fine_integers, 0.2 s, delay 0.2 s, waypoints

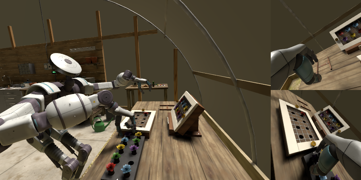R 733 -258 69, 8 -11 -99, 80 60 0, 38, tips 21 18 153, 22 98 155, 8 54 93. L 775 332 197, 34 5 -94, -93 -16 -34, 50, tips 21 -23 154, 33 -93 154, 9 -93 154. Base. Camera 950 -925 445, -22 96 -18, 98 21 -6
73267,-25814,6864,13538,26957,-942,3756,2127,1825,15304,2179,9808,15480,842,5435,9274,77451,33183,19702,-21890,18408,-3270,5006,2093,-2280,15355,3337,-9341,15436,906,-9311,15449,0,0,0

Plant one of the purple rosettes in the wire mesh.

73269,-25814,6164,13539,26950,-935,3282,2127,2325,15304,2179,9457,15480,840,5480,9218,77416,33182,19685,-21799,18518,-3268,5031,2109,-2263,15357,3335,-9347,15433,902,-9368,15444,-23,-41,1
